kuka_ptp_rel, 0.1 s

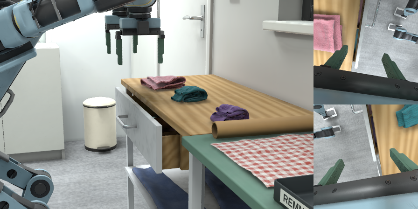R joints 148 43 -98 115 109 -90 -19, 455 -176 924, 0 0 -100, 100 1 0, 110. L joints 139 33 -87 111 105 -96 -11, 455 114 925, 0 0 -100, -100 1 0, 82. Torso joints 285. Base. Camera 166 -1428 1085, 25 94 -22, 97 -26 0

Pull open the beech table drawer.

R: PTP_REL {A1 0.03, A2 0.05, A3 0.01, A4 0.08, A5 0.01, A6 0.00, A7 0.04}
L: PTP_REL {A1 -0.21, A2 -0.23, A3 -0.37, A4 3.31, A5 -2.12, A6 1.55, A7 3.15}
L: GRIP(77.0)
